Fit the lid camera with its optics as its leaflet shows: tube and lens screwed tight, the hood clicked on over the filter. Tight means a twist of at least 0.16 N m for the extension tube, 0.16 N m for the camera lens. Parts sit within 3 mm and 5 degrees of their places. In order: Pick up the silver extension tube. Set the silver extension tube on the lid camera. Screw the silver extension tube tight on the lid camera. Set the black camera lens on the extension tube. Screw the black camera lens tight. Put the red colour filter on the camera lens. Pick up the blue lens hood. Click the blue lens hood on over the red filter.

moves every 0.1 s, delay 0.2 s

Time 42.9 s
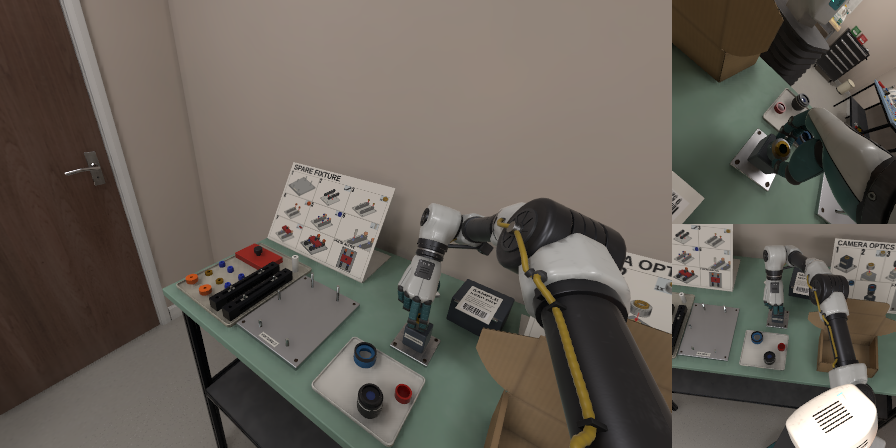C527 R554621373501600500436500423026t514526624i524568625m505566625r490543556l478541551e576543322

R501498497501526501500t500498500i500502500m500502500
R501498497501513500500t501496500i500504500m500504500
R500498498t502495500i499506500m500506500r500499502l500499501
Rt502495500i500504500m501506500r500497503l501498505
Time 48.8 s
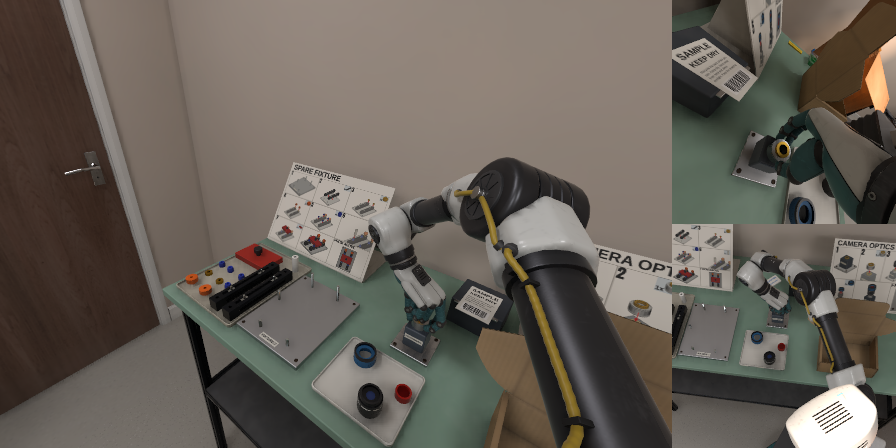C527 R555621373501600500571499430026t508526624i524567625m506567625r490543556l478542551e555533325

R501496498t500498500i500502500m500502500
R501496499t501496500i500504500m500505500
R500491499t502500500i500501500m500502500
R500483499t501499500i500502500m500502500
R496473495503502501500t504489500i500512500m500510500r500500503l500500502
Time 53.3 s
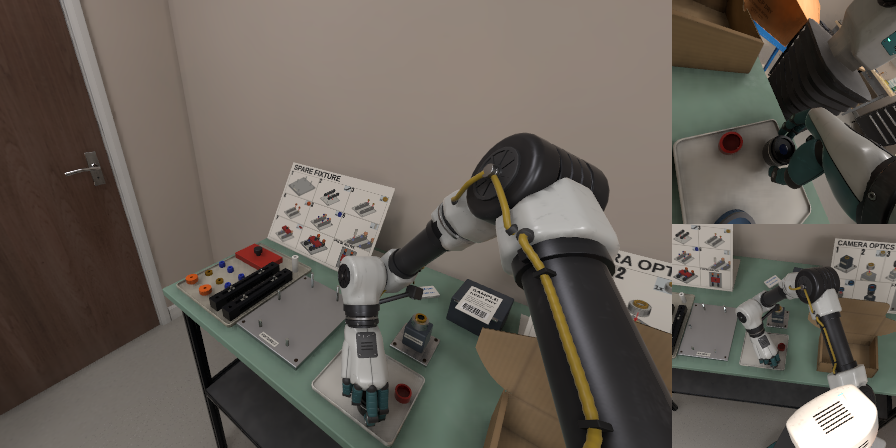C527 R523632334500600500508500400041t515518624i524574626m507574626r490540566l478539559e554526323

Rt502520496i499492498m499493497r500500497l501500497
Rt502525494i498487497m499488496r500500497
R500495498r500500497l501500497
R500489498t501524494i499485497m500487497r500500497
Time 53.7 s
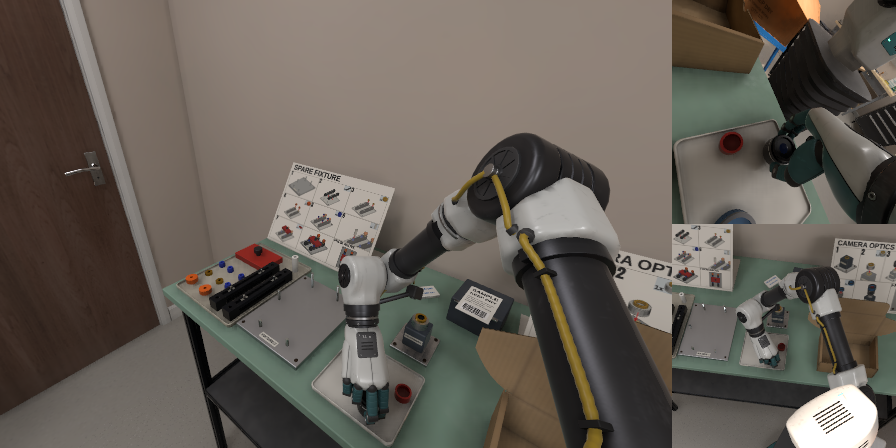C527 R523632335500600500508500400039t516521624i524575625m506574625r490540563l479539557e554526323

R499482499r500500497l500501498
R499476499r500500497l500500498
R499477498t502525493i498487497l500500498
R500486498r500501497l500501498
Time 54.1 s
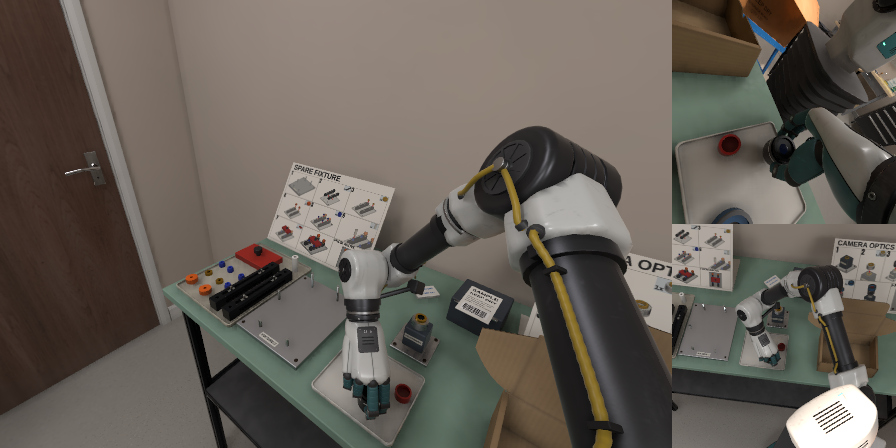C527 R523626335500600500508500400038t515520624i525574625m506573625r490540560l479540554e556523321

hold
hold
Rr499501499l500501499
R500496500
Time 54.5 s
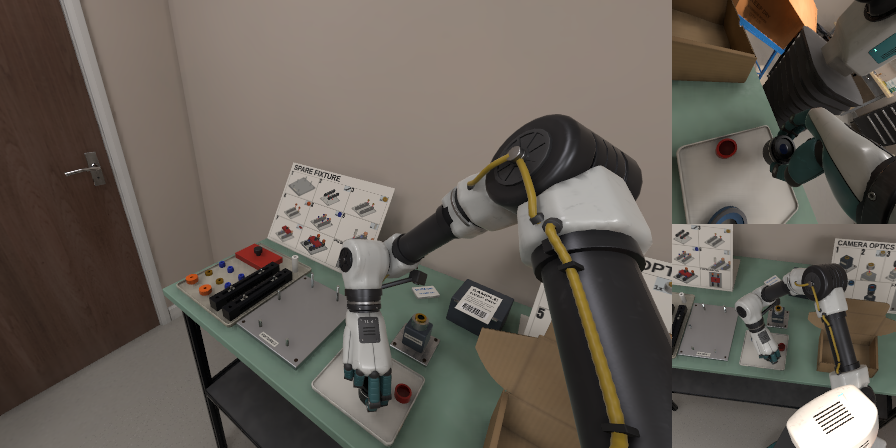C527 R523623335500600500508500400038t515520624i524574625m506573625r490541557l479541552e557522320

R503490504500497500500
R507481509500494500500r500501499
R513471517500490500500
R518465523500488500500
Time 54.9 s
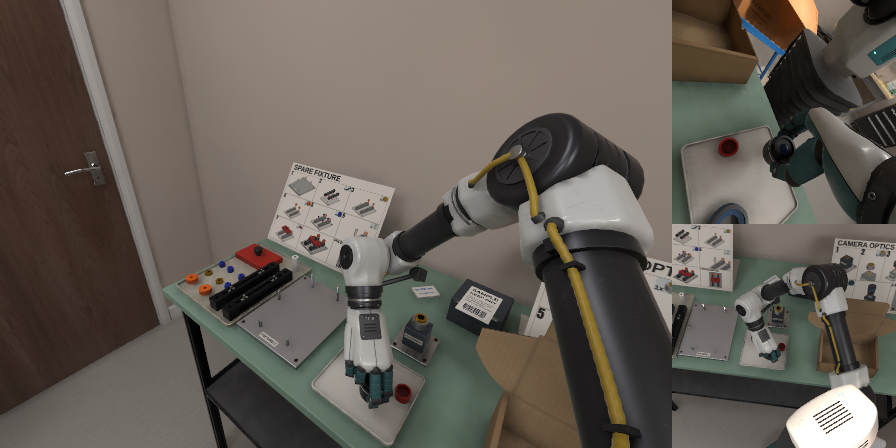C527 R524620336500600500512500401038t515520624i524574625m506573625r490542556l478541551e558521319

R522465528501485500500
R525469530500484499500
R527475532500482499500
R527480533500482499500
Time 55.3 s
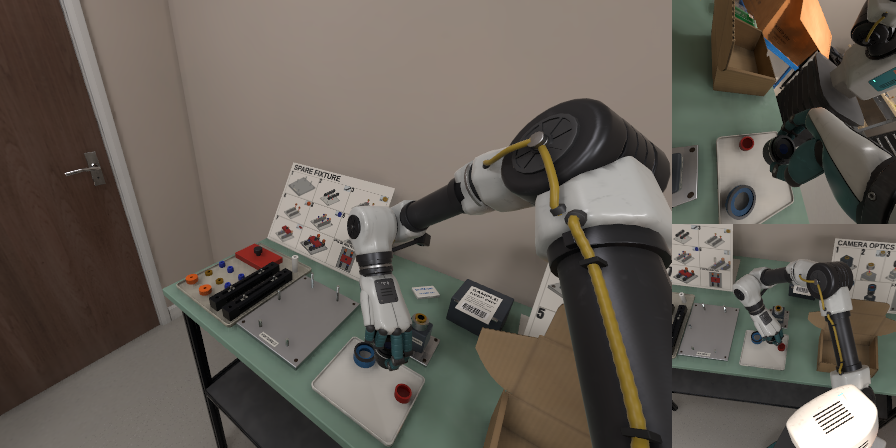C527 R533607347499600500531500405038t515520624i524574625m506573625r490542556l478541551e559518317

R528484533500482499500
R529486533501482499500
R529488533501482499500
R528489532501482499500
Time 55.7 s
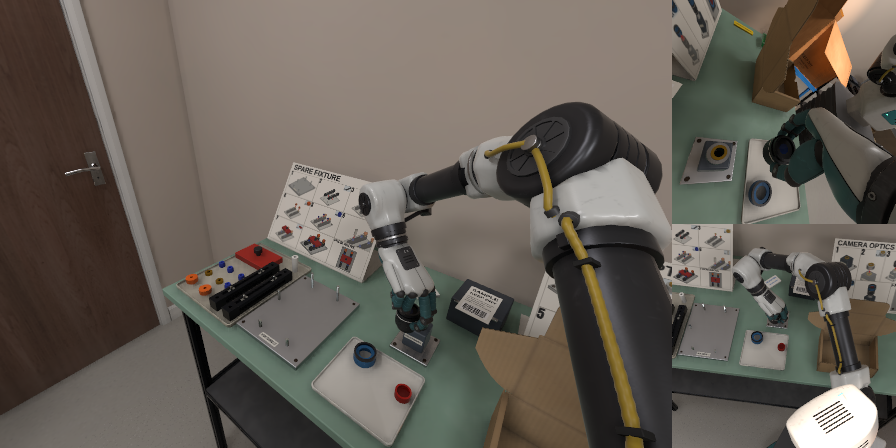C527 R544601361500600500553500415038t515520624i524574625m506573625r490542556l478541551e558520318

R524490527500485499500
R517492519500489499500
R509495509
R503497502501497500500
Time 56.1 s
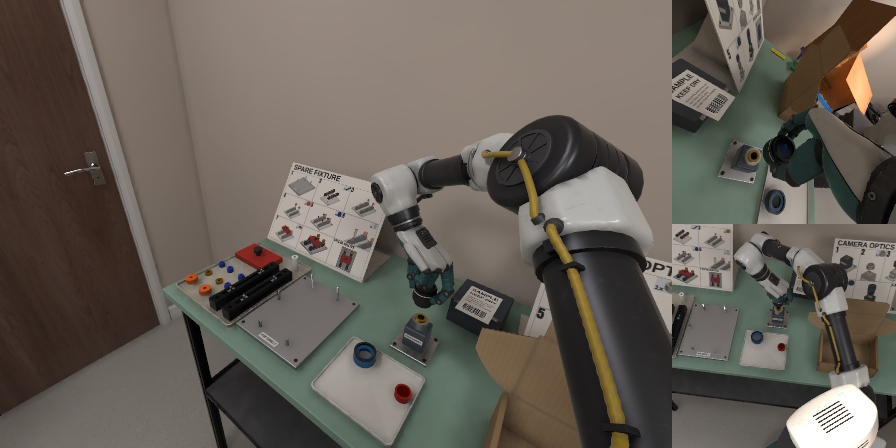C527 R554598372500600499569499427038t515520624i524574625m506573625r490542556l478541551e557523320

R500498499501499500500
hold
hold
R499506499
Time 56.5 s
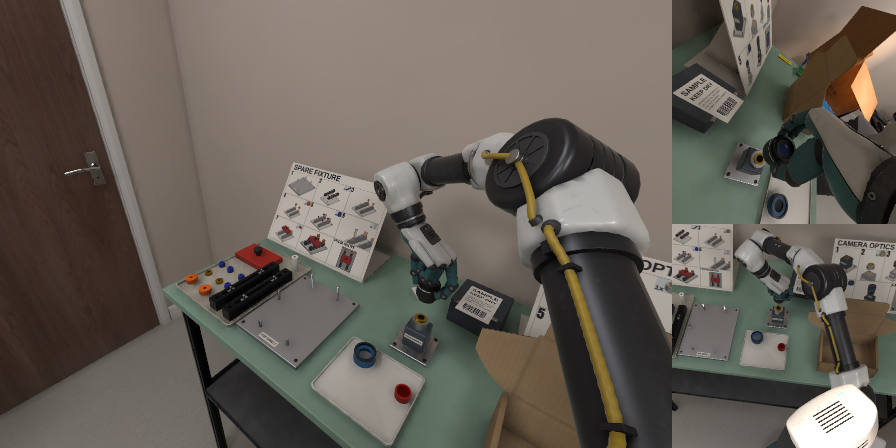C527 R555597373500600500570500429038t515520624i524574625m506573625r490542556l478541551e557523320

R498514499
R498522498
R499525498
R500522498
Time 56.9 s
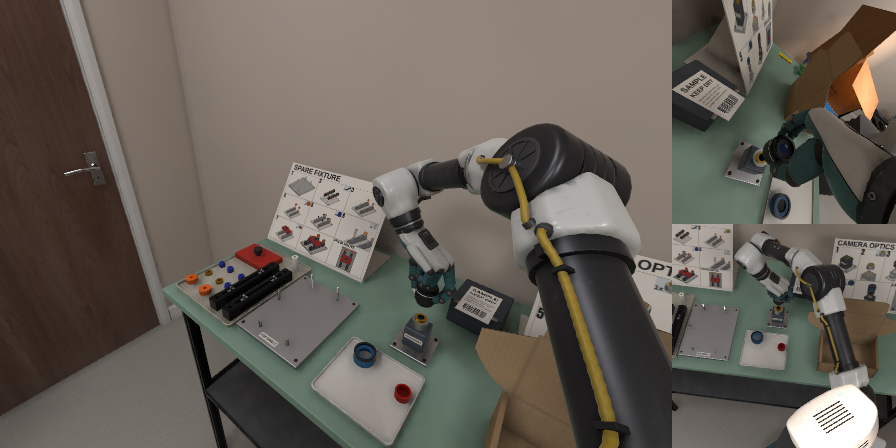C527 R554603373500600500570500429038t515520624i524574625m506573625r490542556l478541551e557525321

R500516498500501500500
R499508498500506500500
R499504498500511500500
R500501499500515500500t501525493
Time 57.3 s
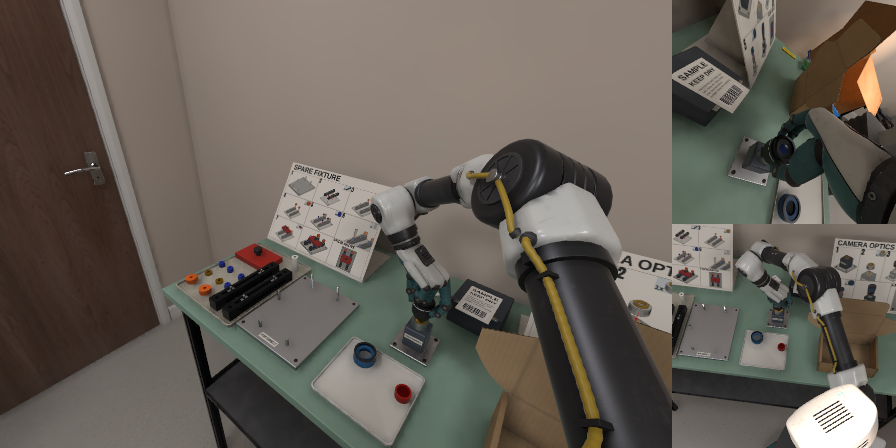C527 R554611373500600500568500427038t515520624i524574625m506573625r490542556l478541551e556529323

R500500499501515500500
R500499498501515500500
R499499498500515501500
R499499499500515501500
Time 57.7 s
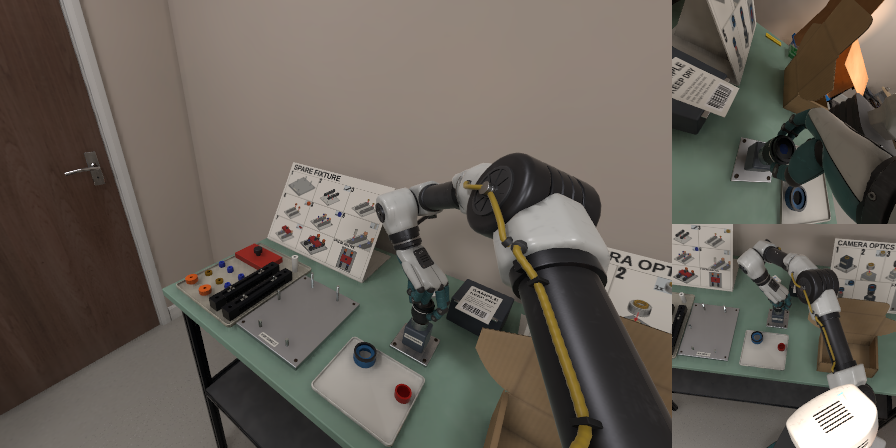C527 R554612373500600500552500415039t514520624i524574625m506574625r490542556l478541551e557532324

R499499499500515500500
R499499498500515500500
R499500498500514500500
R500500498500509500500
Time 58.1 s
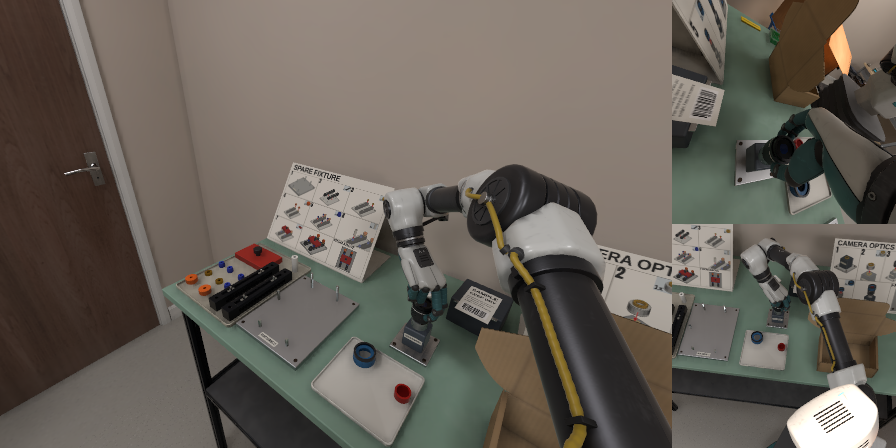C527 R554612373500600500533500406038t514521624i524574625m506574625r490542556l478541551e558536326

hold
hold
R500500498501505500500
R500500498501513500500
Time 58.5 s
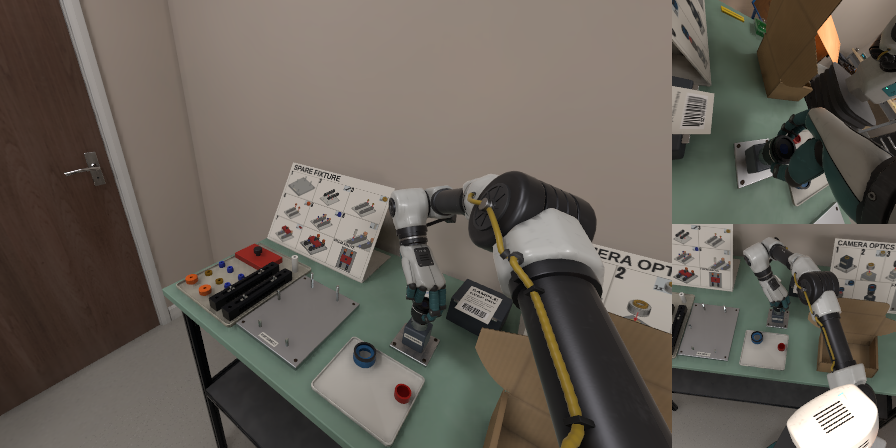C527 R554612373500600499525500403038t514520624i524574625m506574625r490542556l478541551e558537326

R500500499500529500500
R500500499500543500500
R501500499500551500500
R501500498501553500500
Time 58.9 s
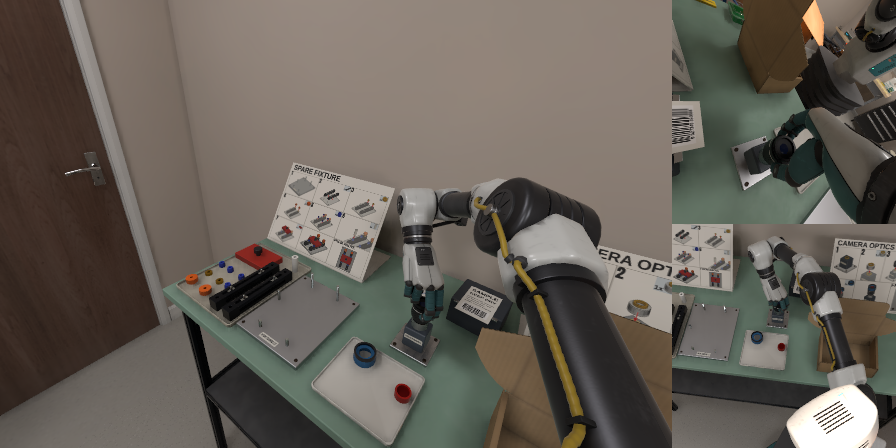C527 R554612374500600500491500400038t514521624i524574625m506574625r490542556l478541551e563540326

R501500498501554500500
R501500498500554500500t504525493
R501500499500554501500
R501500498500553500500t503519496i498490498m500491497
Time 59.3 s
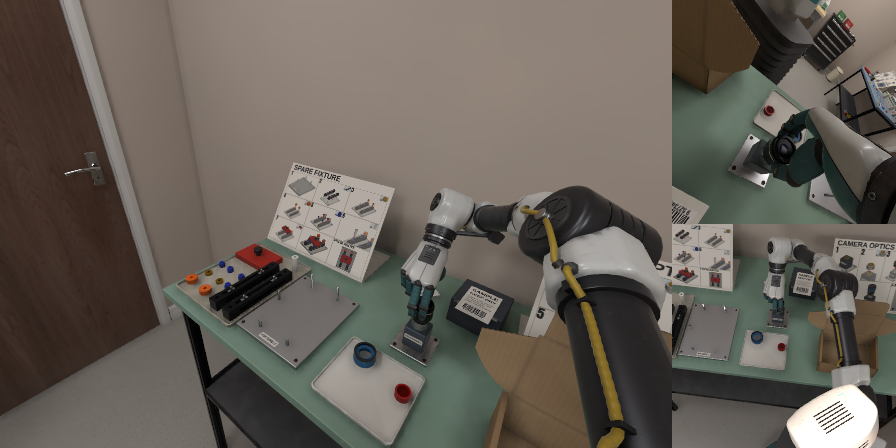C527 R555612374501600500426500432038t513521624i524574625m506574625r490542556l478541551e578539320

R500500498501545500500t500506499i499496499m500497499
R500500498501532500500t499499500i500501500m500501500
R499500498501516500500t500497500i500503500m500503500
R499500498500504500500t500495500i500504500m500504500
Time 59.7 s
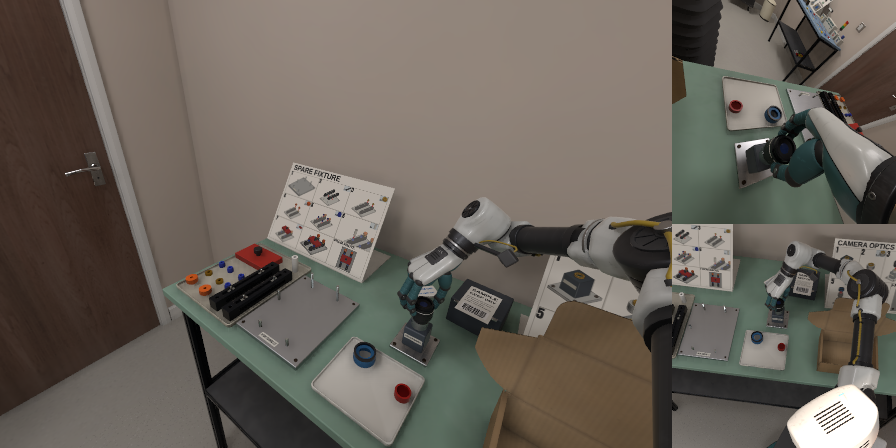C527 R555612374500600499401500486041t513520624i524576625m506576625r490542556l478541551e595542308

R499499498500490500500
R499498498500477500500t500497500i500501500r500499502l500499501
R499497498501462500500t501498500r500497503l500499504
R498498499501452500500r500499506l500499503
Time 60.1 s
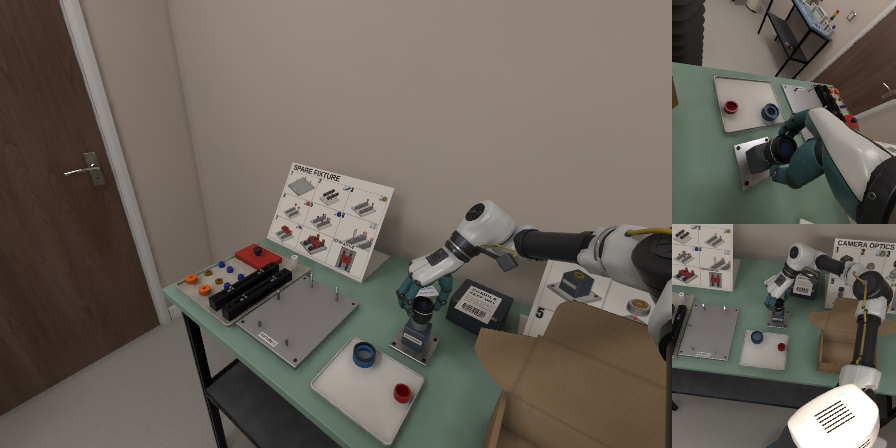C527 R555613373500600499403500477049t513515624i524579625m506579625r490542557l478541551e593541310

R498498499500446500500t501500500r500499504l501499505
R498498498500444500500l501499504
R499498498500444500500r500500502l501499504
R500498498500444499500r500500502l500500502
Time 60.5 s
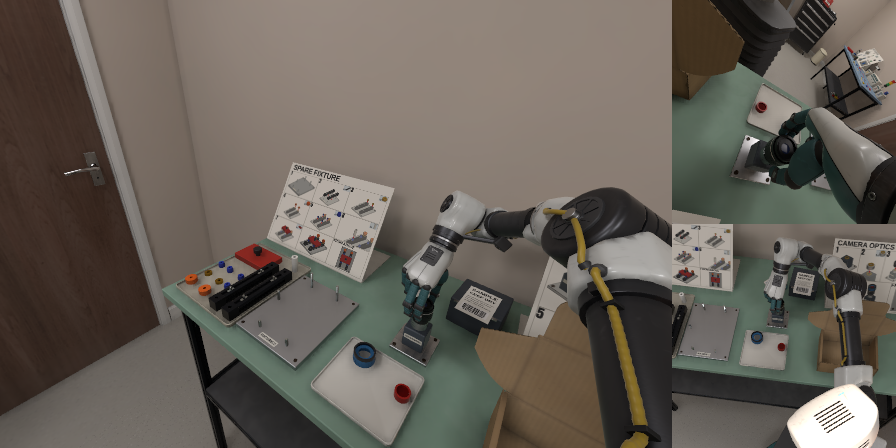C527 R555612373500600500440500420050t514514624i524579625m506580625r490540562l479539557e574540321

R500498498500445499500r500500502
R500498497500445499500r500500502l500500501
R500498498500445499500r500500502
R500498498500444499500
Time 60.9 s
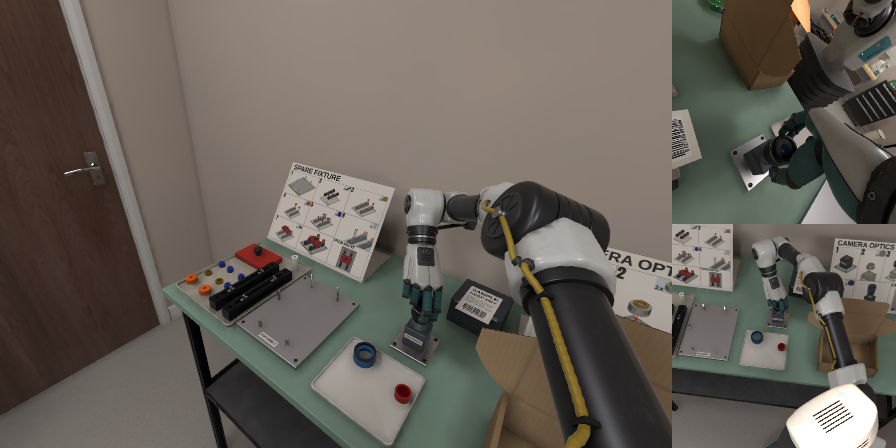C527 R554613373499600500511500401050t514515624i524579625m506580625r490540565l478539559e561538326

R500497498500445499500
R501497498500445500500
R500497499501445500500
R500498499501445500500
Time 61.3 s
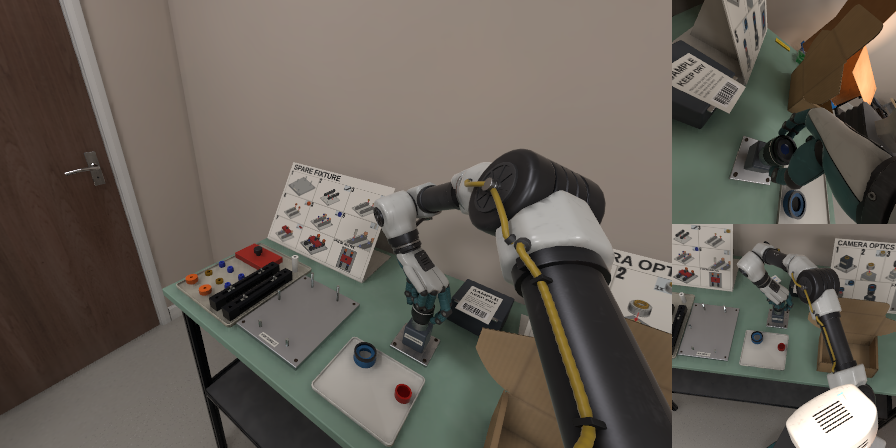C527 R555613373500600500577500436050t514515624i524579625m506580625r490540566l479539560e556527323

R500498499500446500500
R500498499500446499500
R500498498500445500500
R499497498501445500500
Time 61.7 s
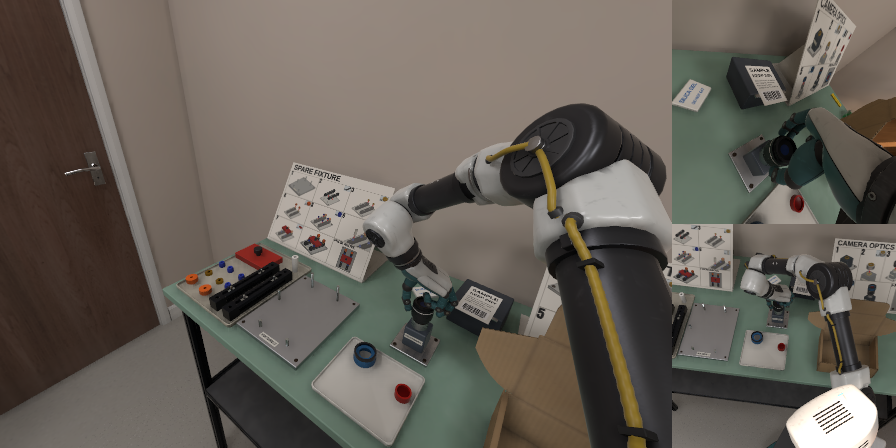C527 R555613373500600500600500507050t514515624i524579625m506580625r490540566l479539560e562517316

R499498498501446500500
R499498499501447500500t501506500i500494500m500494500
R499498499500456500500t501503500i500499500m500499500
R500498499500468500500t501511499i499495500m500495499r500500498l500500498
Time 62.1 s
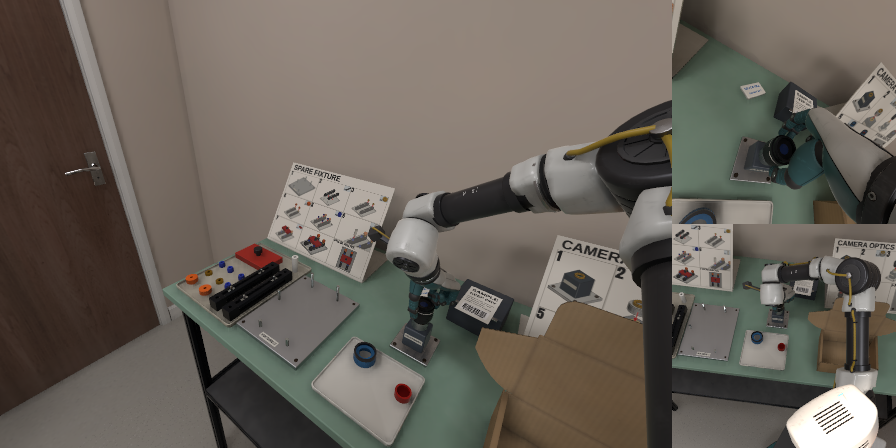C527 R555612373500600500568500573047t514516624i524577625m506578625r490540566l479539560e582518306

R499499499501484499500t500499500i500495500m500495500r500500501l501500500
R499499499501497499500i500499500r500500501
R499499499500512500500t499504500i500499500m500499500r500500501
R499499499500525500500t501516497i499495499m500496498r500501498l500500498
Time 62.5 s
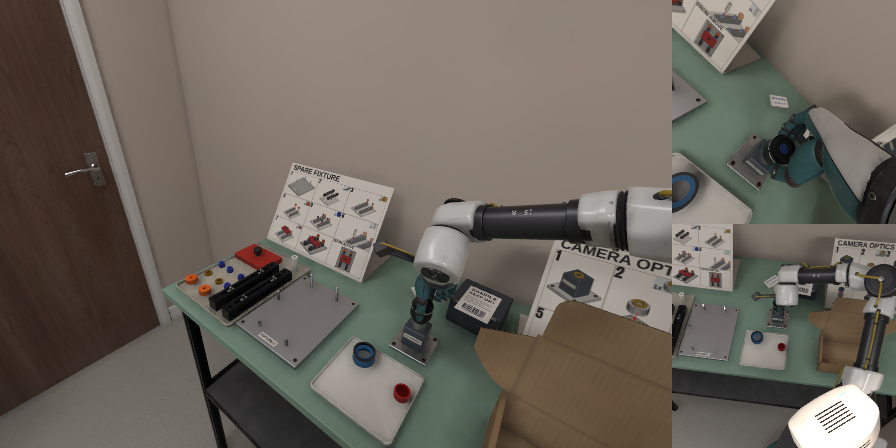C527 R554612373500600500544500590042t516517624i524575625m506574625r490540566l479539559e594527302

R499498499500540500500t502525495i499489498m500491497r500500497
R499498500500552500500t503526494i499488498m500490497r500500497l500500497
R500498500500558500500t504526494i498486498m500488497r500500497l501500497
R500498500500559500500i498486497r500500497
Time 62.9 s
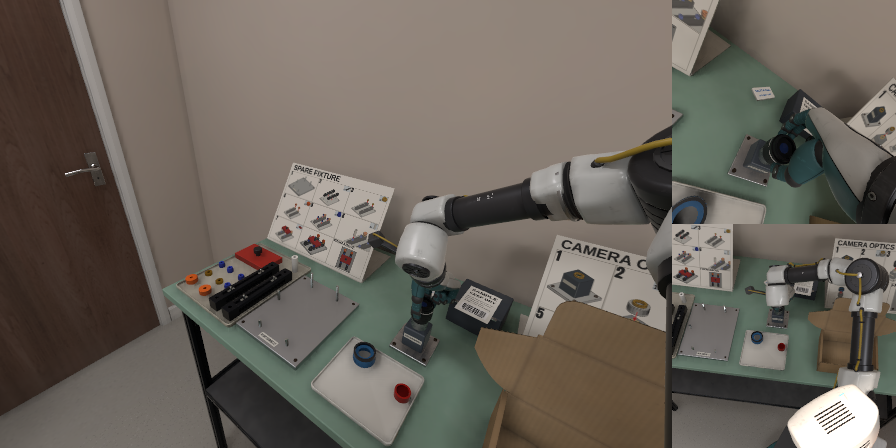C527 R555613373500600500581500558039t514520624i524574625m506574625r490540563l479539557e575516309

R501498500500559500500t505526493r500500497l501501498
R501498500500560500500r500500497l500500498
R500498500500560500500
R501498500500559500500t506526493r500501497l500500498
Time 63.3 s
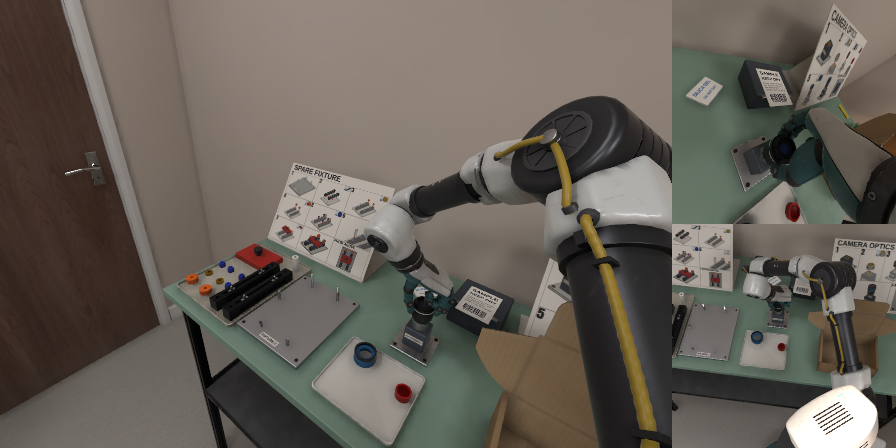C527 R555612373500600500598500481038t514520624i524573625m506573625r490540560l479540554e559520319

R501498499500559500500
R501498499500560500500
R501498499500560500500t506526493r499501499l500501499
R502498499501559501500
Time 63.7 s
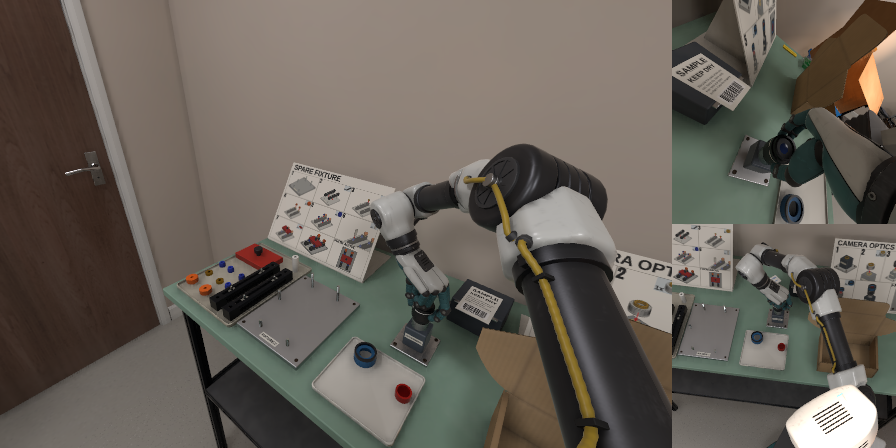C527 R554612373501600500554500416038t515520624i524574625m506573625r491541557l479540552e557532325

R502498498501559501500
R502498498500560501500m499489496r500502499l500501499
R502498498500560500500
R502498497500560500500
